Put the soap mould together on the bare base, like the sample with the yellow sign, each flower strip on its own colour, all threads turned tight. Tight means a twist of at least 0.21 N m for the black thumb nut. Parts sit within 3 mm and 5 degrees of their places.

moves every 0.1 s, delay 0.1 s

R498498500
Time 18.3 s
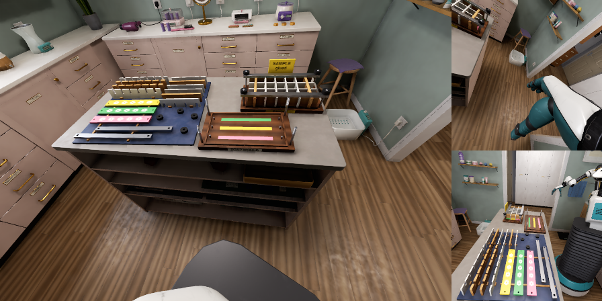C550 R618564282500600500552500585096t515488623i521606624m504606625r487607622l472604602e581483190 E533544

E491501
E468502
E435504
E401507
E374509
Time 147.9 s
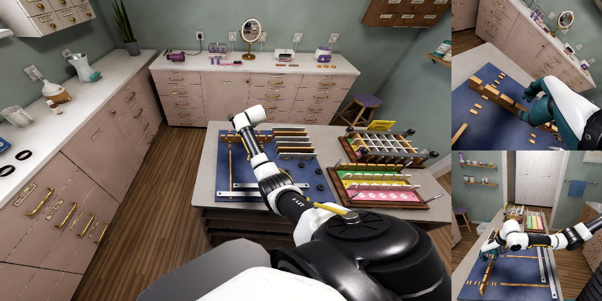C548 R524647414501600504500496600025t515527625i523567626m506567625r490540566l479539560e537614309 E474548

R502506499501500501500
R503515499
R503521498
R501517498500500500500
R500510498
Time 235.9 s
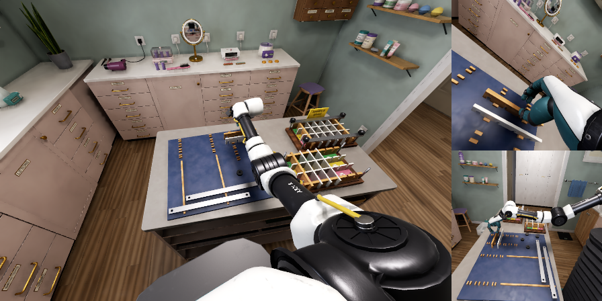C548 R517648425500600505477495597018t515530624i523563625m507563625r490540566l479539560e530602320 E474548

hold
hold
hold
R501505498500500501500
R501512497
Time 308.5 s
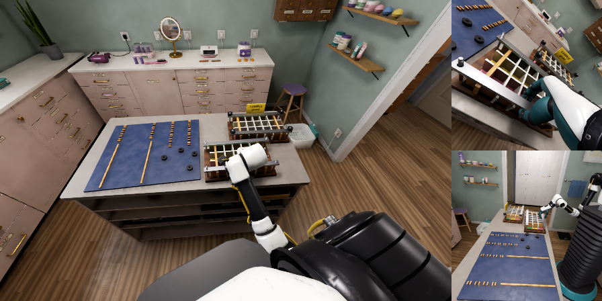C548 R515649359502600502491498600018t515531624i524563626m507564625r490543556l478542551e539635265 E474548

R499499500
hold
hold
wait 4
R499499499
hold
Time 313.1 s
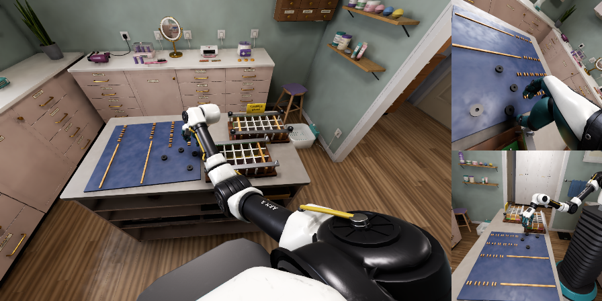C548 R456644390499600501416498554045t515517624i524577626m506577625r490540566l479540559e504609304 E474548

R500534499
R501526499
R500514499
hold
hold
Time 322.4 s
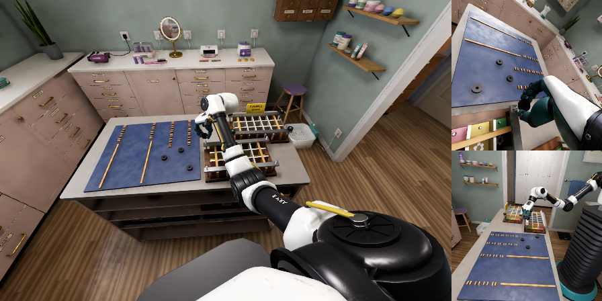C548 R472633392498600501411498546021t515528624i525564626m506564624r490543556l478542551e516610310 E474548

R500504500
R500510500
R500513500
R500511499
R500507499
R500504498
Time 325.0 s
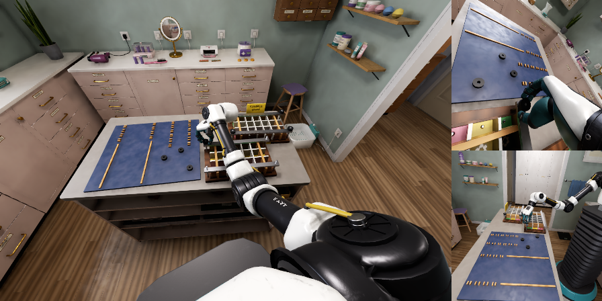C548 R473643392498600501411498546032t515523624i524569626m506570625r490542556l478541552e517612308 E474548

Rt500499500i499503499m500502500r500498507l501498506
R498498498i500499500m500499500r500499504l501499504
R496499491r500500504l501499504
R495500483r500500502
R499499478r500500502l500500502
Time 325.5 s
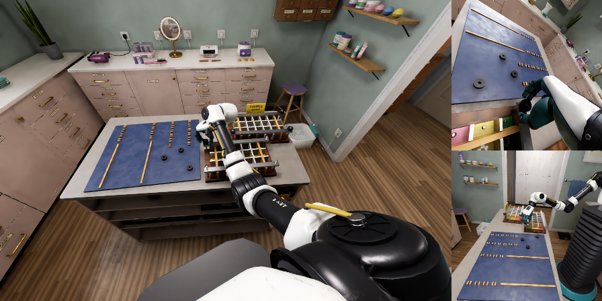C548 R472643390498600501411498546035t515522624i524571625m506572625r490541564l479539558e516613306 E474548

R505499481r500500502
R508498496
R506499512r500499501
R507499521m500498500
R511498524500501500500m499496500
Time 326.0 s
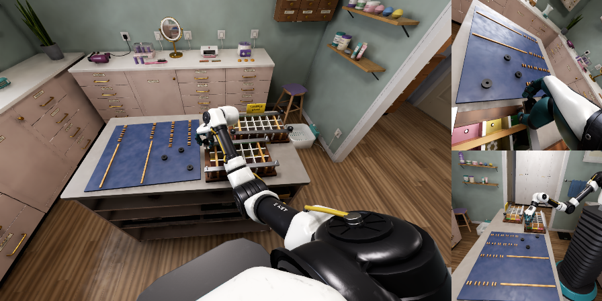C548 R474643390498600501411498545037t515522624i524571625m507575626r490540566l479539560e518614307 E474548

R516498521m499494499
R515498517m499494499
R498498515i499495499m500499499
R478498511i498493499m500501500
R474497496
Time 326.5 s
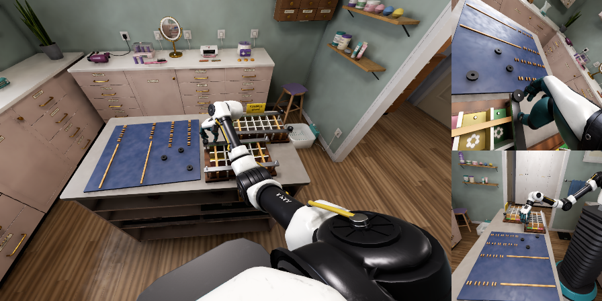C548 R474643398498600501411497546034t515522624i524571625m506570625r490540566l479539560e517607313 E474548

R484498481i500500501
R489499473i501501500m500501500
R486498475t503502500
R497498475t504504500
R514498477
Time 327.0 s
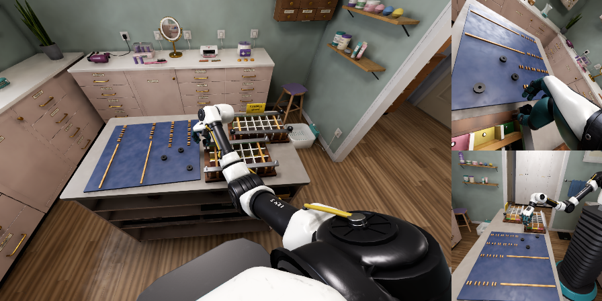C548 R468643389498600502411497546035t515522624i524571625m506572625r490540566l479539560e514613305 E474548

R520499492t500501500
R513498509
R508498521
R510499524
R515499521m499494499
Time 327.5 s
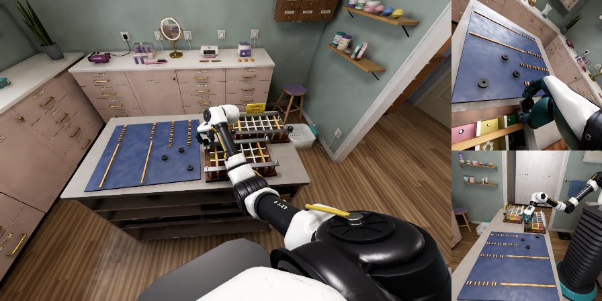C548 R475643392498600501411497546036t515523624i525572625m507575626r490540566l479539560e519613308 E474548

R515498517i499499500
R498498515m500499500
R479498511i498494500
R474497496
R485498481i500499500
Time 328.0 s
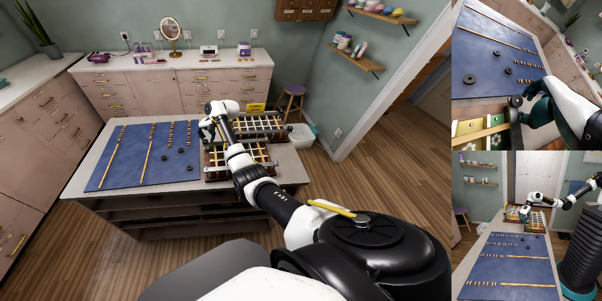C548 R471643398498600501411498546033t515523624i523571626m506571625r490540566l479539560e515607312 E474548

R489499473i501501500
R486498474
R497498475t504503500
R514498477
R520499492t501501500
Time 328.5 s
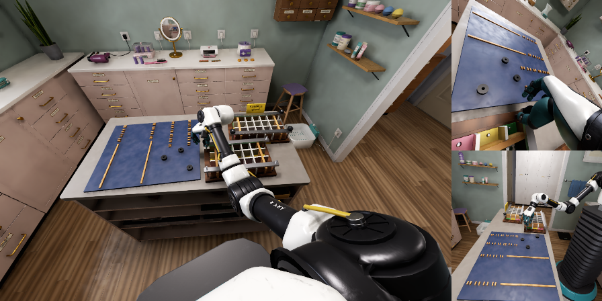C548 R471643387498600502411498546034t516522625i524572626m506571625r490540566l479539560e516615304 E474548

R512498509
R508499521t499500500
R511499524
R516499521m499495499
R515498518m499495499
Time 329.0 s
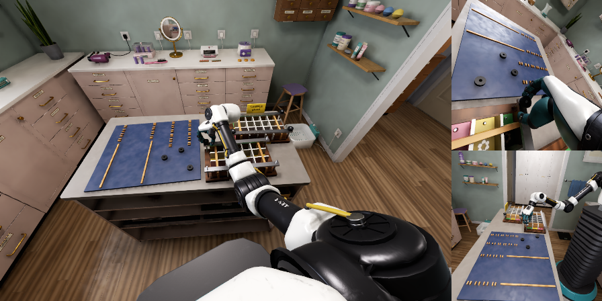C548 R476644394498600501411498546036t515522625i525576626m506572625r490540566l479539560e520612309 E474548

R498497515i498495499m500499500
R478498511i498493499
R474497496m500501500
R485498481i501500500
R489498473i501501500
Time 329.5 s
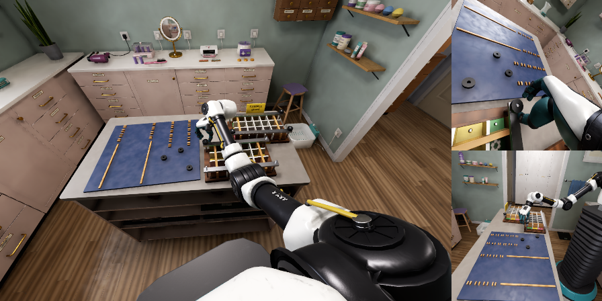C548 R471643396498600501411498546035t513521625i523570625m506571625r490540566l479539560e515609311 E474548

R486498474t503502500
R497498475
R514499477t503504499
R520499492t501501500
R512499510
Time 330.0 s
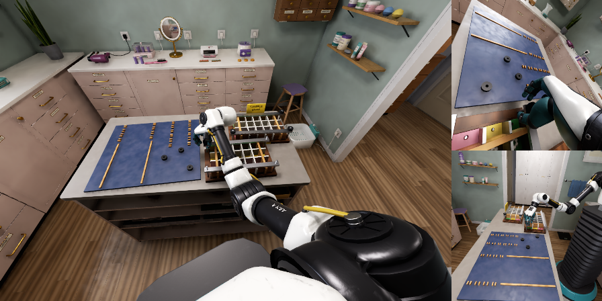C548 R473643386498600502411497546034t516523624i524571625m506572625r490540566l479539560e518616303 E474548

R508498521t499499500
R511498523
R516498520m499495499
R515498517i499499500m500495499
R498498516i498495500m500499500
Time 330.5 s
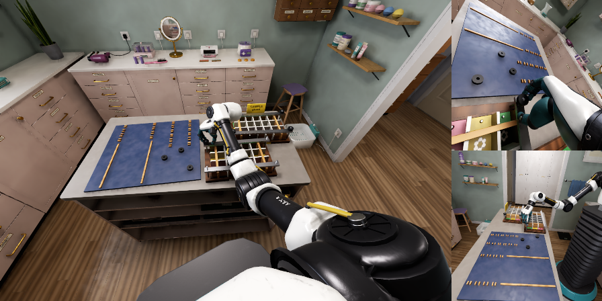C548 R478643395498600501411498546037t515522624i525577626m506571625r490540566l479539560e521611311 E474548

R478498511i498493499
R474498496
R485498481i501500500
R489499474i501501500
R486498474t503502500
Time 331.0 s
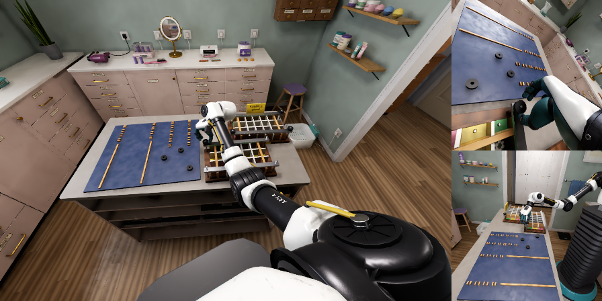C548 R471643393498600502411498546036t512519624i524571625m506571625r490540566l479539560e515611309 E474548

R497498474
R514498477t503505500
R520499492t500501500
R512499510
R508499521
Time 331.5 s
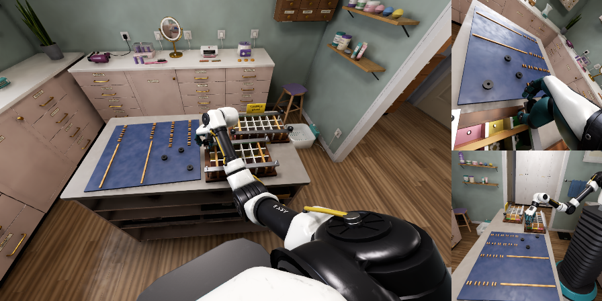C548 R473643388497600501411497546035t515523624i524571625m507574626r490540566l479539560e518616305 E474548

R511498524
R516498520m499495499
R518498516
R514498510i498496500m500499500
Ri498493500
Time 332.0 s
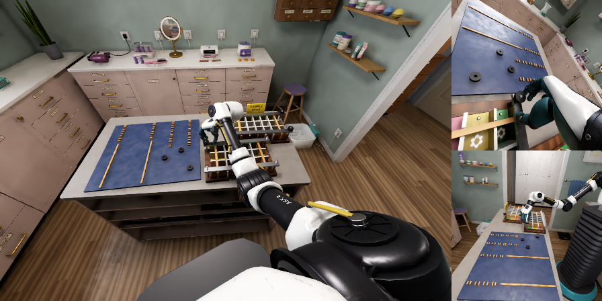C548 R479643396498600501411497546036t515522624i524576626m506571625r490540566l479539560e522610311 E474548

Ri499493499m500501500
Ri499495499
Ri500497499
Ri500498500
R497498500
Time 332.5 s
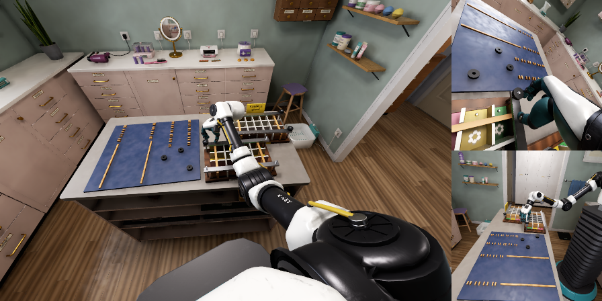C548 R479643396498600501411498546033t515522624i523570625m506571625r490540566l479539560e521610311 E474548

R484498504
R471498506i501500500
R473497495i501502500
R486498481
R490498474i500502500
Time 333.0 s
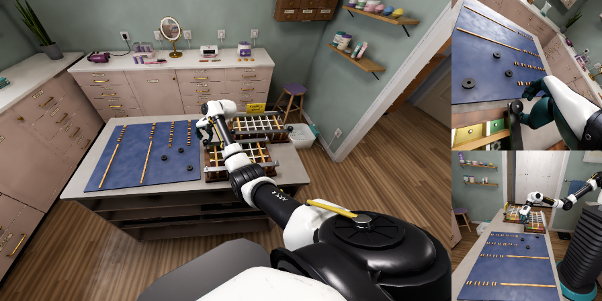C548 R471643396498600501411498546035t511521624i524570625m506571625r490540566l479539560e516609310 E474548

R486498474t504501500
R497498474t506503500
R514499476t505505500
R520499492t501501500
R512498510t499500500
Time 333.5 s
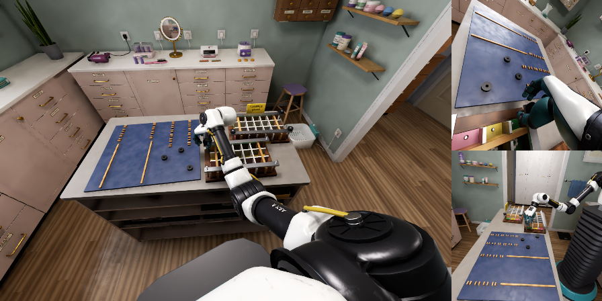C548 R473643386498600502411497546034t517523624i524571625m506572625r490540566l479539560e518616303 E474548

R508498521
R511499523
R516499520m499495499
R515498517m499495499
R498498516m500499500
